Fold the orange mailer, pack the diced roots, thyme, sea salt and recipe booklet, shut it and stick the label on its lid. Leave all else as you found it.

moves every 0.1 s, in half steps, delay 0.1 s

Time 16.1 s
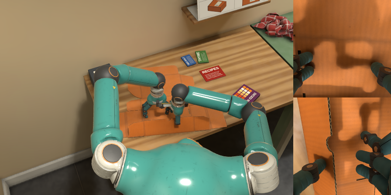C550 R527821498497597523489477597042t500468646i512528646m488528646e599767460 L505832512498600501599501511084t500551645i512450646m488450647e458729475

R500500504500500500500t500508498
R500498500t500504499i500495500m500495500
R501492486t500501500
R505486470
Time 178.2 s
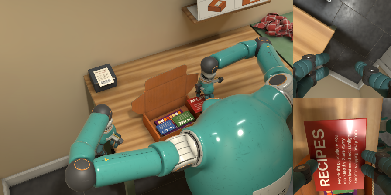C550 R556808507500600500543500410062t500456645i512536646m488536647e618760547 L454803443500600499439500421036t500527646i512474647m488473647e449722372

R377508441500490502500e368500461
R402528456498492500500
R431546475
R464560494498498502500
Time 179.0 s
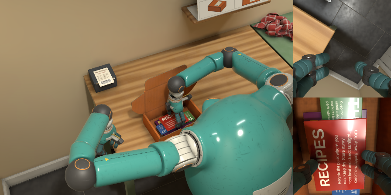C550 R526823495501600499549499413062t500456645i512536646m488536647e587766538 L455803443500600500439500421036t500527646i512474647m488473647e449722372

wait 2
Rt500511500i500492499m500492499
Rt500503500i500502500m500502500
Rt500493501i500514501m500514501
Rt500489500i500518500m500518500
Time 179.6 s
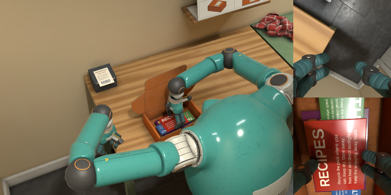C550 R526825495501600499549499413063t500456645i512536646m488536646e587767537 L454803443500600500439500421036t500527646i512474647m488473647e449722372

Rt500487500i500519500m500520500
Ri500509499m500510499
Rt500497500m500503500
hold
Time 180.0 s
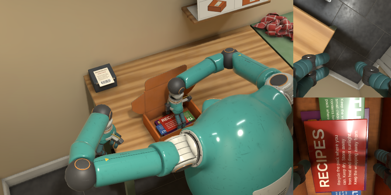C550 R526825495501600499549499413093t500444645i512554647m488554647e587767537 L454803443500600500439500421036t500527646i512474647m488473647e449722372

Rt500501500
hold
R500494500
R500484500
R500460500
R500434500
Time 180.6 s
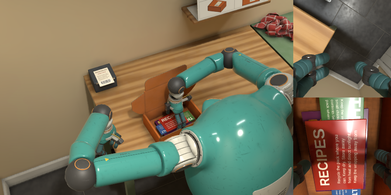C550 R526823495501600499549499413092t500445645i512554646m488554647e587766538 L454803443500600500439500421036t500527646i512474647m488473647e449722372

R500430500
R502450500
R509468488
R521474465
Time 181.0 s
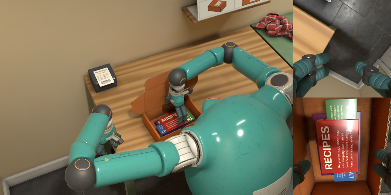C550 R526811495500600499549499413092t500445645i512554646m488554647e586760539 L454803443500600500439500421036t500527646i512474647m488473647e449722372

R522482459
R513492477
hold
hold
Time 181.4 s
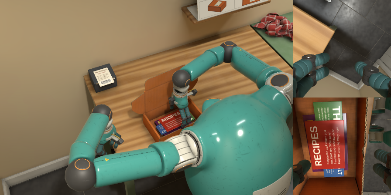C550 R530807489500600499549499413092t500445645i512554646m488554647e584758539 L454803443500600500439500421036t500527646i512474647m488473647e449722372

hold
hold
B496501500
B487504499
